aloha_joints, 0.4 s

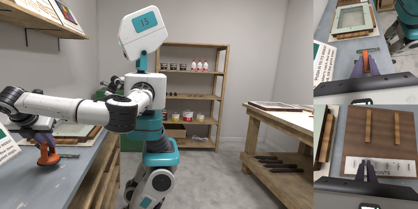R joints 91 95 -89 135 -105 74 44, 389 -381 47, 41 -2 -91, -4 -100 0, 9. L joints 95 88 -90 95 -50 87 -78, 391 364 102, 3 -64 -77, -100 -6 0, 21. Torso joints 329. Base. Camera -1 1031 412, -2 -98 -21, -100 1 4
[1.652, 1.528, -1.571, 1.664, -0.877, 1.513, -1.370, 0.17, 1.590, 1.666, -1.552, 2.357, -1.834, 1.291, 0.772, 0.07, 0.329, 0.000, 0.000, 0.000]

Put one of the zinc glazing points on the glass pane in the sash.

[1.606, 1.534, -1.595, 1.670, -0.880, 1.457, -1.418, 0.00, 1.625, 1.585, -1.482, 2.370, -1.780, 1.390, 0.847, 0.05, 0.329, 0.000, 0.000, 0.000]
